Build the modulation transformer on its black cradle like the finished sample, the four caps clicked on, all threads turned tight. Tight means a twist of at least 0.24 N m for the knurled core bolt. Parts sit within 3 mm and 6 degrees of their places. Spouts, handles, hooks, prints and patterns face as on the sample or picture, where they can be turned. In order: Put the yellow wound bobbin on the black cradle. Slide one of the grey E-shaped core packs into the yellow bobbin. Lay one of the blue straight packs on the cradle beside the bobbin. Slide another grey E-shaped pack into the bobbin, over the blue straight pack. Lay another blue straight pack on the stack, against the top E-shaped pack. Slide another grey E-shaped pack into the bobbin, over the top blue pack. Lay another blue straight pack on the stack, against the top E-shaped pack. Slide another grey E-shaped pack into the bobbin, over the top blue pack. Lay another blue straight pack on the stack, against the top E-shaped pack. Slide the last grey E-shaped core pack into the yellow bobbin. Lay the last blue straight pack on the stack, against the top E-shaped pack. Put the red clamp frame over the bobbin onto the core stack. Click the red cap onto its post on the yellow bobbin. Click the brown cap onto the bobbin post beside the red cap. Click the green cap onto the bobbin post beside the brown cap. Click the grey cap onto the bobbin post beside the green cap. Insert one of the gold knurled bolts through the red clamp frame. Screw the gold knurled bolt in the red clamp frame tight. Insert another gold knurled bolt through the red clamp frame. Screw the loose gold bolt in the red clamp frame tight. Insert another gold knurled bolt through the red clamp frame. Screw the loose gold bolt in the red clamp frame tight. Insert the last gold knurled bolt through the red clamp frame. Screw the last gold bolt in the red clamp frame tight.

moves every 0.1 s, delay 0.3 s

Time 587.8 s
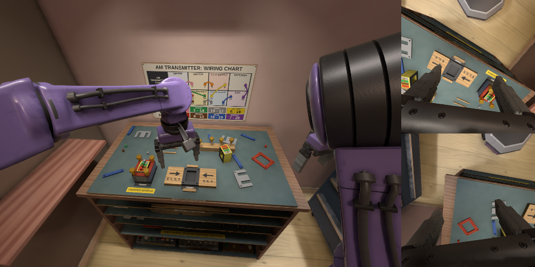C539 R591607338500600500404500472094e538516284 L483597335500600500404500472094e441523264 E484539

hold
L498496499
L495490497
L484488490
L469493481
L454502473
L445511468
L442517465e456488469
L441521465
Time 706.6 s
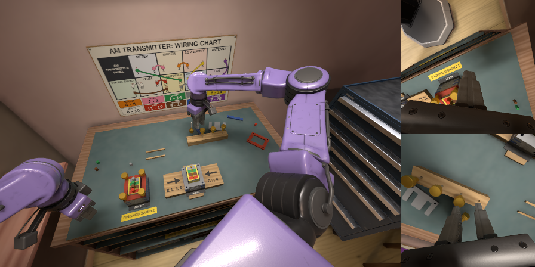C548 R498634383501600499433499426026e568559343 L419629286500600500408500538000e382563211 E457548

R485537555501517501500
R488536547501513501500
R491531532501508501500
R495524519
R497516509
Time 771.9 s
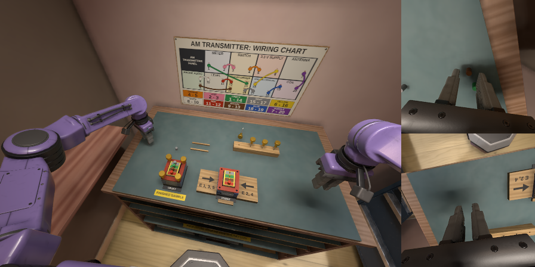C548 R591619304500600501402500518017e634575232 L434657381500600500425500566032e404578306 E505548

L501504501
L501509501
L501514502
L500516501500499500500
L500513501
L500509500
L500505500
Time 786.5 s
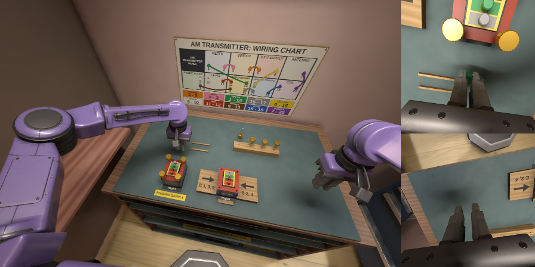C548 R591619304501600500402500519017e634574232 L478648361500600501402500519011e417565311 E505548

L559487459e539489503
L559488459e542489501
L558488459e543489499
L554491461e543492498
L549493465e540495497
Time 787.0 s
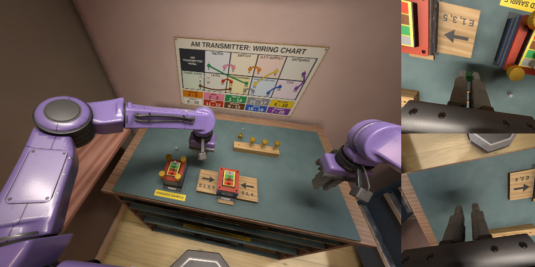C548 R591619304501600500402500519017e634574232 L504642343500600500402500519011e430560313 E505548

L537499473
L525502482
L513504491
L505504496
hold
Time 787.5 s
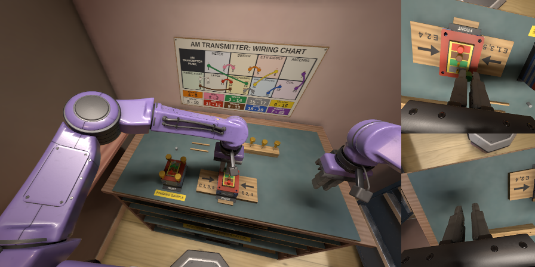C548 R591620304500600500402500519017e634574232 L525639328500600500402499519011e447557312 E505548

hold
hold
L500500500
hold
hold
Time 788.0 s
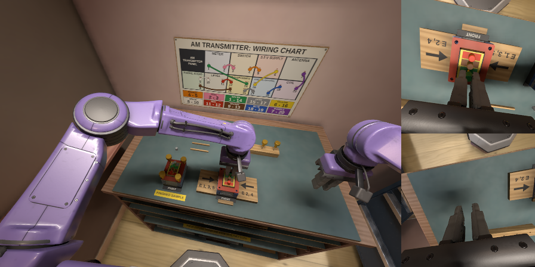C548 R591620304500600500402500519017e634575232 L528641326500600500402500519011e450558312 E505548

L500503500
L500505500
L500508500
L500509500
L500510500
L500512500
L500514500
L500515500e501511502
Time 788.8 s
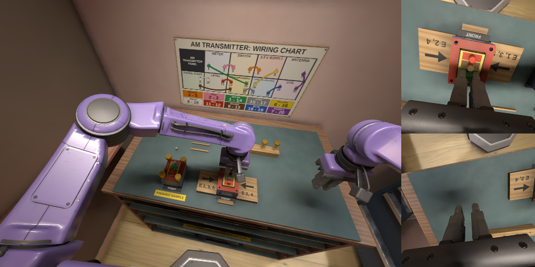C548 R591620304500600500402500519017e634575232 L528642326500600500402500519011e450559312 E505548

L500519500
L500521500
L500521500
hold
hold
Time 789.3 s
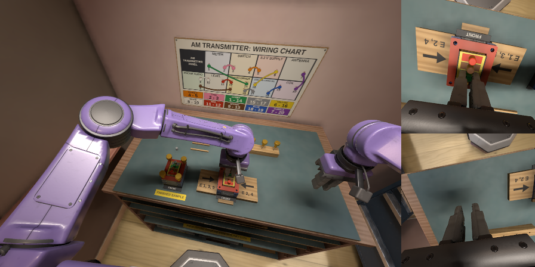C548 R591619304501600501402500519017e634575233 L528645327500600501402500519011e451560313 E505548

L500514500
L500507500
L500502500
L500498500
L500497500
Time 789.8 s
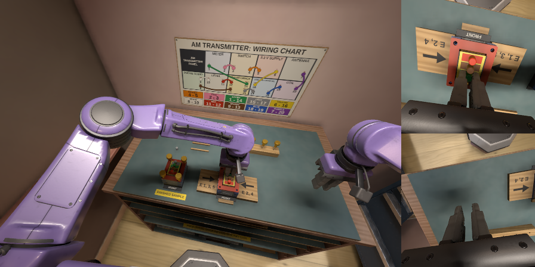C548 R591619304501600501402500519017e634575233 L529644327500600501402500519011e451561314 E505548

hold
hold
hold
hold
L500499500
L500500500500500500510
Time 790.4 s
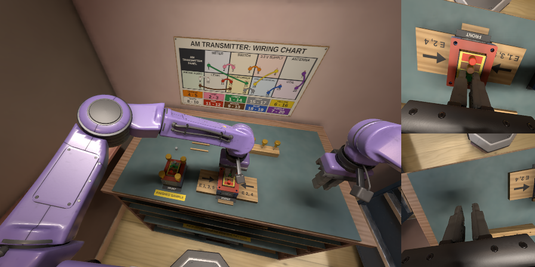C548 R591619304500600500402500519017e634574232 L528644326500600500402500519011e451559312 E505548

L500500500500500500506
hold
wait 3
L500493499
L498486500e495496500
L491480507
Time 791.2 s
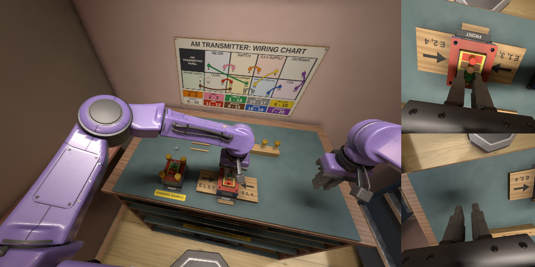C548 R591619304500600500402500519017e634574232 L528644326500600500402500519017e451559312 E505548

L480481515
L467491526
L457503533e464503503
L450513538e461511504
L448518540500500500510e460515503
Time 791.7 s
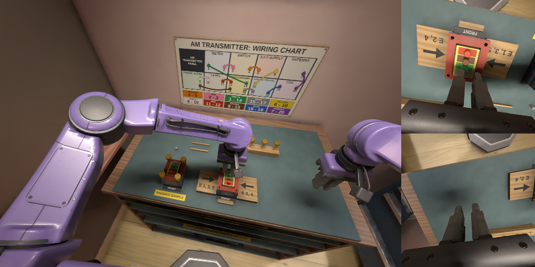C548 R591619304500600500402500519017e634574232 L525639329500600500402500519017e448557312 E505548

R500500500 L447519541e464516502
L447519541e466516500
L447519541e469516499
L447519540500500501505e472516498
L448519541e476517498
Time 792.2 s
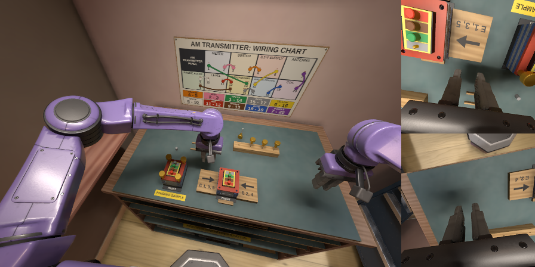C548 R591619304500600500402500519017e634575232 L506644344501600500402501519027e433561313 E505548

L448519540e479518498
L449519540e481518497
L451518537e484517497
L458515532
L467512525
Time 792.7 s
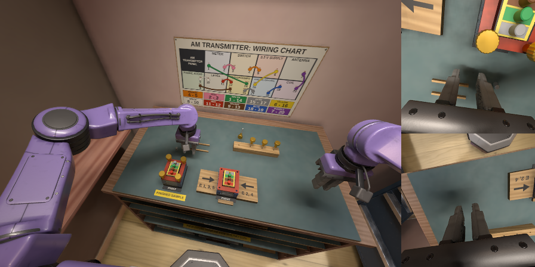C548 R591619304500600501402500519017e634575232 L487651358500600500402500519032e422568313 E505548

L478507517
L487505510
hold
hold
hold
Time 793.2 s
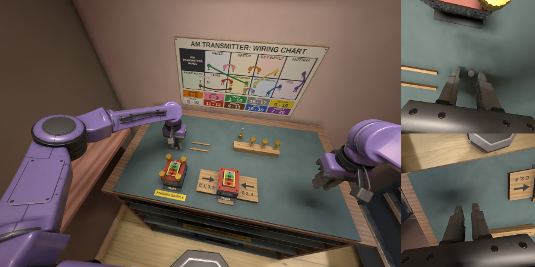C548 R591619304500600500402500519017e634575232 L470656371500600500402500519032e418573312 E505548

hold
L500504500
L500509501
L500514501
L501516501
L500514500
L500510500
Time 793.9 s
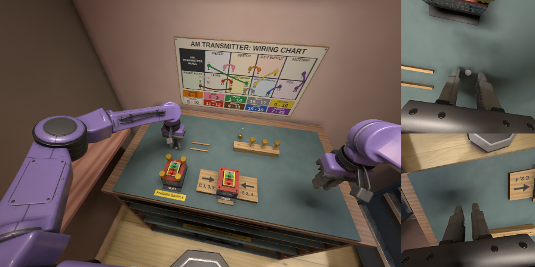C548 R591619304500600500402500519017e634575232 L469658372500600500402500519032e418574312 E505548

hold
hold
hold
L500500500500500499468
hold
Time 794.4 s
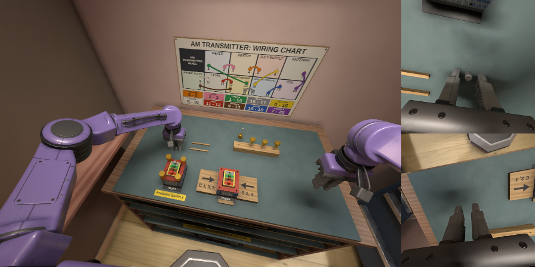C548 R591619304500600500402500519017e634575232 L470663372500600500402500519032e420576313 E505548

hold
hold
hold
hold
L502493498
L505485496e496495499
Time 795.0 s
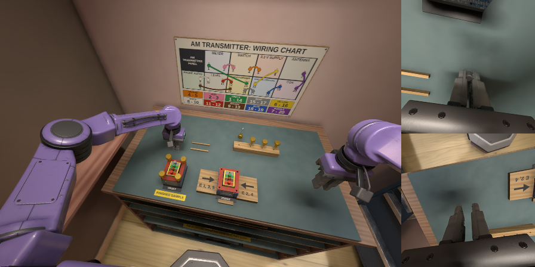C548 R591619304500600500402500519017e634575232 L470663372501600500402500519011e419576312 E505548

L516477488
L528473480
L541474471
L549477465
L553480462e519483503
L554481461e522485503
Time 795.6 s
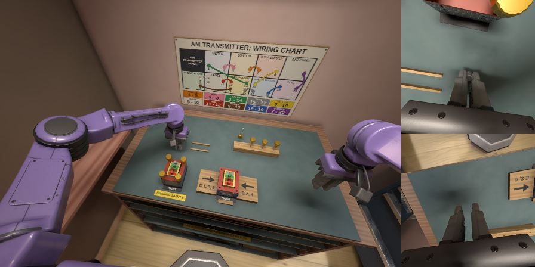C548 R591619304501600500402500519017e634575232 L474657369501600500402501519011e419573312 E505548

L554482460500500500500e526486503
L554482461e529484502
L555482460e534486502
L555482461e535485500
L555482460e538487499
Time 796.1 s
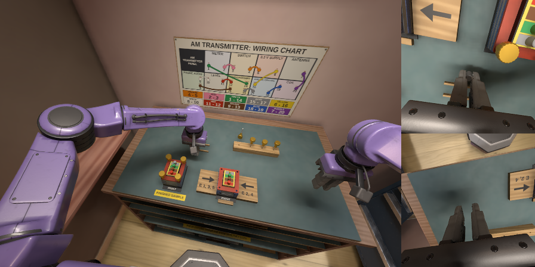C548 R591619304501600500402500519017e634575232 L496648353500600500402500519011e426566313 E505548

L554483461e539487497
L550486464e537490496
L544490468e535494496
L533496477e528499497
L522500484
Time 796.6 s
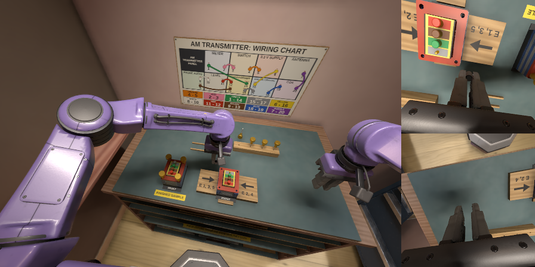C548 R591619304501600500402500519017e634575232 L518641338500600501402500519011e440560313 E505548

L511503492
L504503496
hold
L500501500
hold
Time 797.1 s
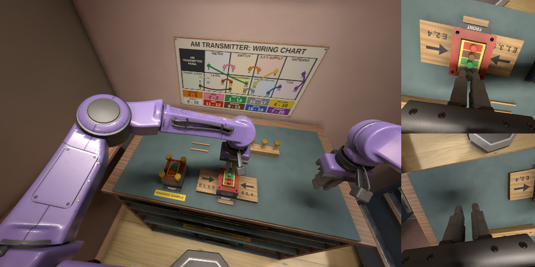C548 R591619304500600500402500519017e634575232 L529640330500600500402500519011e450559312 E505548

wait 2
L500503500
L500505500
L500508500
L500509500
L500510500
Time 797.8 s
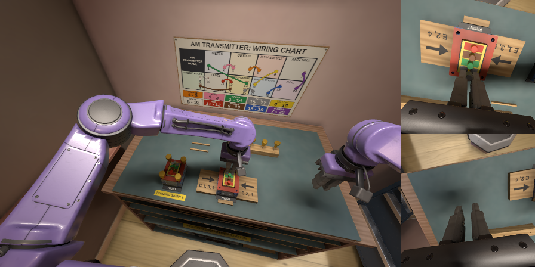C548 R591619304500600500402500519017e634575232 L529641330500600500402500519011e451559312 E505548

L500512500
L500515500
L500515500
L500518500e501512502
L500520500
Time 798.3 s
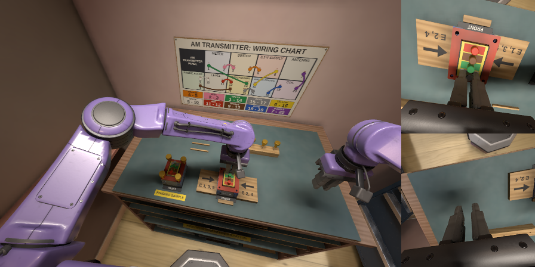C548 R591619304500600500402500519017e634575232 L529644330500600500402500519011e452561312 E505548

L500521500499500500500
hold
hold
hold
L500514500
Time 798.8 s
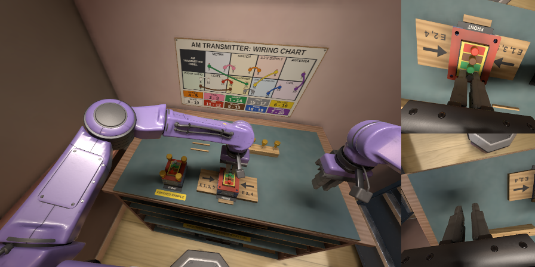C548 R592619304501600501402500519017e635575233 L530645331501600501402501519011e452562314 E505548

L500507500
L500502500
L500498500
L500497500
hold
hold
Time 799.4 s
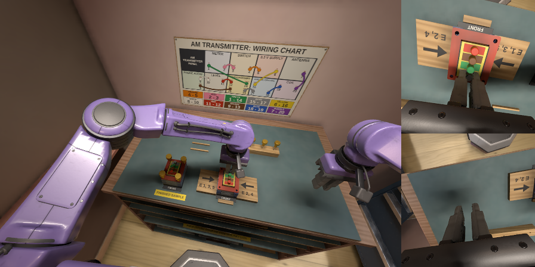C548 R591619304500600500402500519017e634575232 L529644330500600500402500519011e452561313 E505548

hold
L500499500
L500500500500500500510
L500500500500500500506
hold
hold
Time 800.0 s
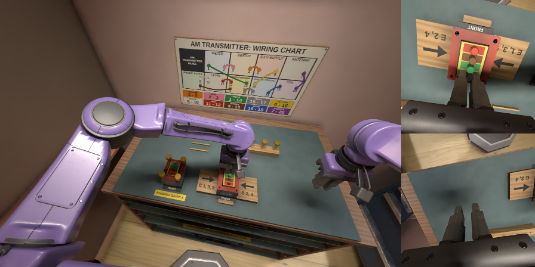C548 R591619304500600500402500519017e634575232 L529644330501600500402500518011e451561312 E505548

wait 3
R498494503 L500492500
R495488508500498500500 L497484499e494492499
R487489521500486500500 L480479498e477487500
R477496534500471500508 L460480496e459484500
R469506546500455500500e482446554 L441483495e442481498
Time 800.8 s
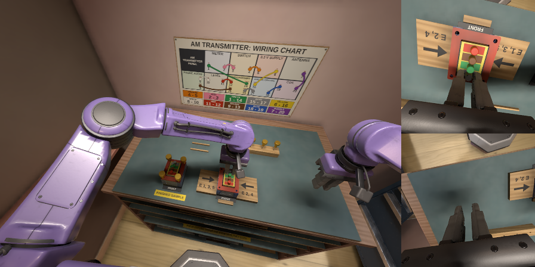C548 R591619304500600500402500519017e634574232 L529644330500600500402500518017e451561312 E505548

R463514554500444500500e477457563 L431485494e434482494
R461519557500437500500e473473567 L426486493e430484489
R462522558501434501506 L426486492e429488484
R462523557501434501500 L426487492e429491478
R462522557501434501500 L426487491e430495473
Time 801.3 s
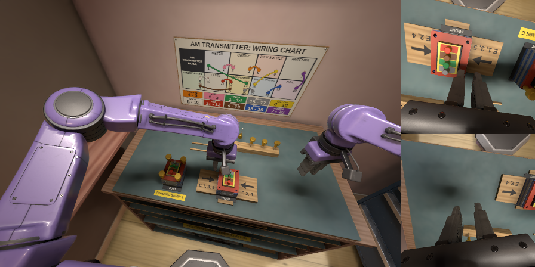C548 R583618317501600500402501480025e629556247 L514636328501600500402501518017e436554312 E505548

R462522557501434501500 L425487492e431498467
R462522557501434501508 L425486492e432503462
R462523557501434501500 L425487492e434507456
R462523556501434501500 L426487492e437512451
R463522556501435501500 L426487492e441518447
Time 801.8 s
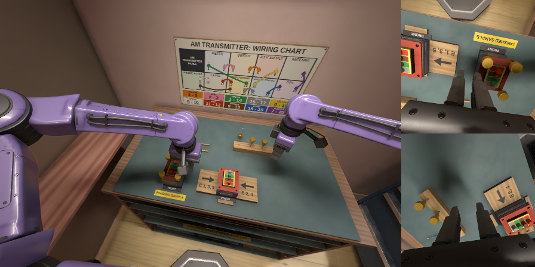C548 R570626337501600499447500415031e616554273 L488632326501600501402501518017e407551303 E505548

R465521553501437501500 L426487492e445525443
R470518546501446500500 L425487491
R476515536501457500500 L425487491
R484510525501471500500 L428487492
R491506515501481500500 L433488492
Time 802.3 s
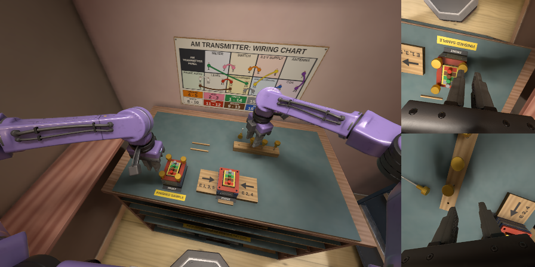C548 R554635362499600499541499409039e599565293 L456625323501600501402501518017e382556284 E505548

R496503508 L445490494
L459493495
L475496497
hold
hold
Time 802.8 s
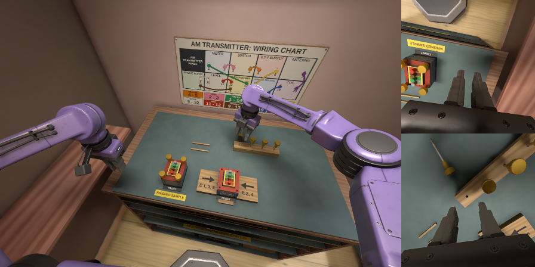C548 R547639372500600499574500433039e587571299 L431621320501600500402501518017e369571261 E505548

L499500500500500501500
hold
hold
R504494500
R510489498500498500500
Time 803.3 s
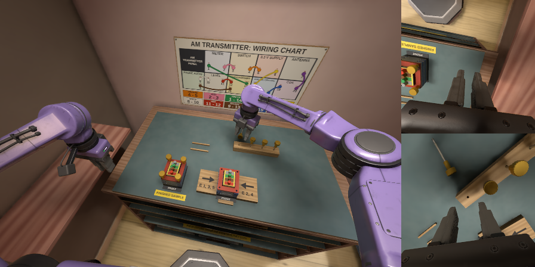C548 R547640372500600499576500435039e586572299 L422619319501600500402501518017e367575256 E505548

R523491496501490500500 L500500500
R534499493500482500500
R536505493500479500500e526508489
R530508494500482500500
R519507497500487500500
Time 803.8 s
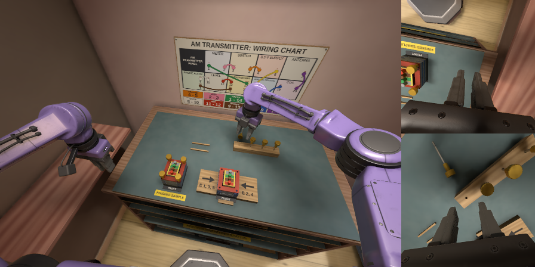C548 R550637372500600500577500437039e589570298 L422619319500600500402500518017e367575256 E505548

R510505498
R504502499500496500500
hold
hold
hold
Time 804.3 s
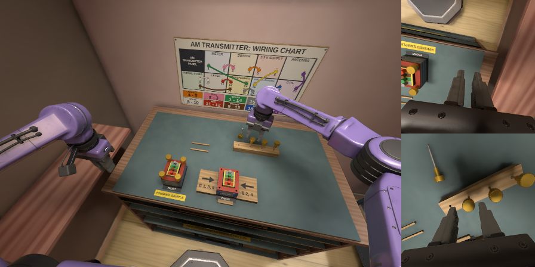C548 R560640370500600500589500455039e596573295 L422620319500600500402500518017e367575256 E505548

R500500500
hold
R500502501499500500500
R501506502497501501500
R501511502496501501500
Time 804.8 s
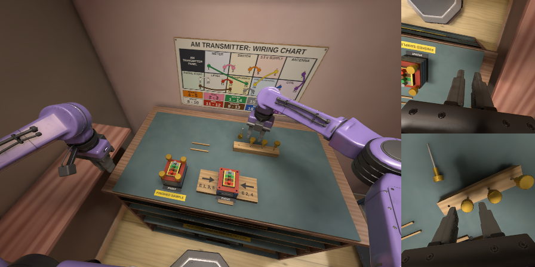C548 R561640370500600500590500457039e597573295 L422620319500600500402500518017e367575256 E505548

R500515502
R500515501
R500512500
hold
R500503500
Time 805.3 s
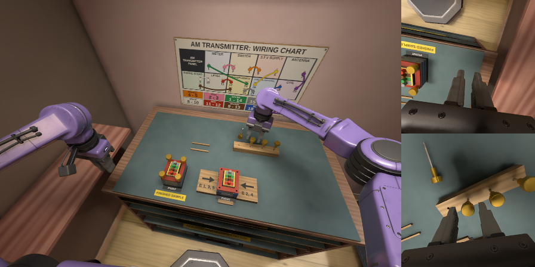C548 R561643370499600497590500456039e594575296 L422620319500600500402500518017e367575256 E505548

R500501500
hold
R500500500500500501461
hold
hold
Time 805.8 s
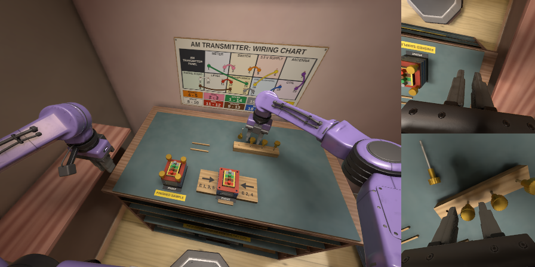C548 R561646370499600496590499456039e594576296 L422620319500600500402500518017e367575256 E505548

hold
hold
hold
R500492500
R500482500
R500468501
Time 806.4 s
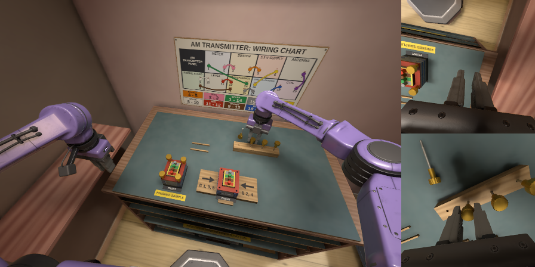C548 R561646370498600496590500456023e594576296 L422620319500600500402500518017e367575256 E505548

R498458498500498500500
R489457486500490499500e509482494
R477462470500480499500
R467472456500467500500
R461478448500457500500
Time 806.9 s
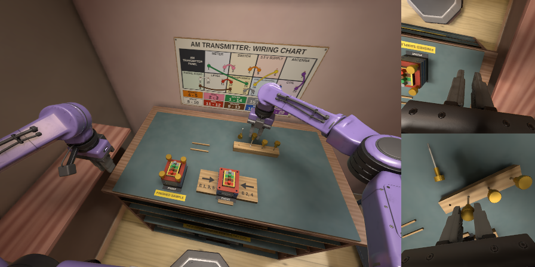C548 R560636370498600497590500457023e594572296 L422620319500600500402500518017e367575256 E505548

R458482444500450500500e516495489
R457484444500448500500
R457485444500447501500
R457485444500446501500
R457485443500446501500e501499499
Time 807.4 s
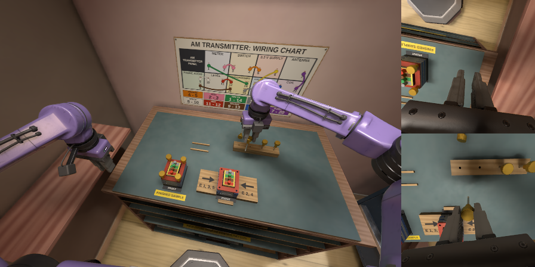C548 R549626355500600497600500498023e601566291 L422619319500600500402500518017e367575256 E505548

R456485443500446501500e498502502
R456488443500446501500
R457493445500448501500
R463508452500460501500
R471522462500474501500
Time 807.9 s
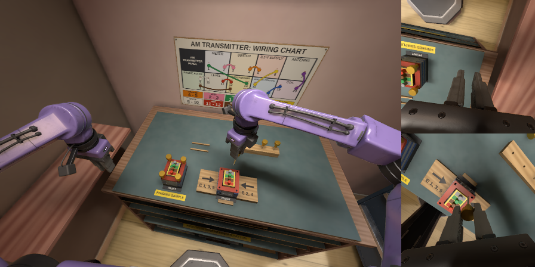C548 R532620333501600499576500565023e603566290 L422619319500600500402500518017e367575256 E505548

R482528476499487501500
R491525487
R497517495e498513502
R499510499e499509501
R500505500e501506500
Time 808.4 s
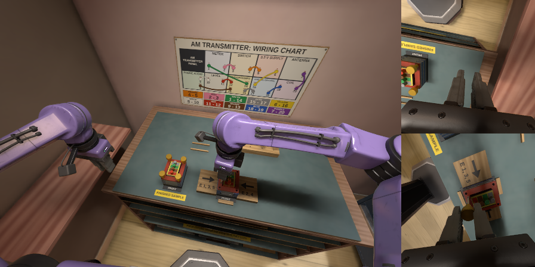C548 R518623316500600500534500594023e599569293 L422619319500600500402500518017e367575256 E505548

Re500502500
hold
hold
hold
hold
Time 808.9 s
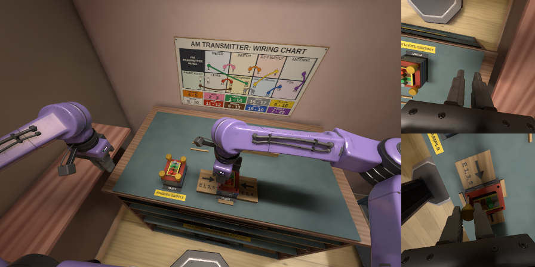C548 R517628315500600499533501594023e599572294 L422619319500600500402500518017e367575256 E505548

R500503500
R500507499
R501512499
R500515499
R500520500
R500525500e500517500
R500527500e499520500
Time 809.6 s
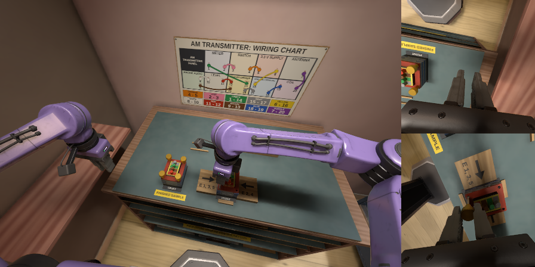C548 R517630314500600499533501594023e599573294 L422619319500600500402500518017e367575256 E505548

R500525500
R500519500
R501514500
R500508500
R500504500
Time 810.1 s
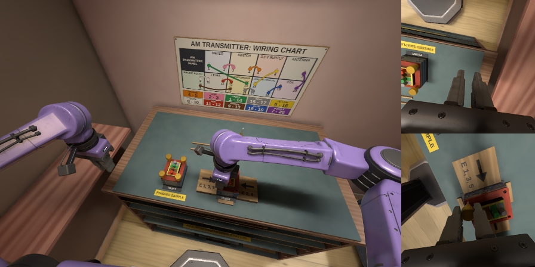C548 R517639314500600499533501594023e599579293 L422619319500600500402500518017e367575256 E505548

hold
hold
R500501500500523500500
R500501500500547500500e499490501
R500501500500567500500
R500501500500575500500e498481501
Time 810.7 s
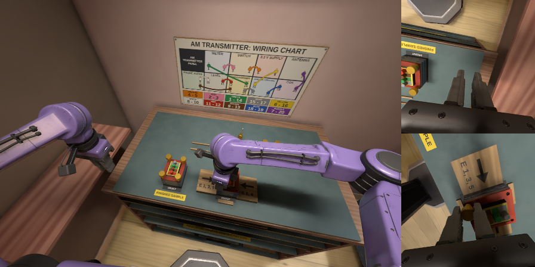C548 R517642315500600499533501594023e598582294 L422619319500600500402500518017e367575256 E505548

R500501500500577500500e499480501
R500501500500577500500
R500501500500577500500e497481501
R500501500500577500500
R500501500500577500500e497480500
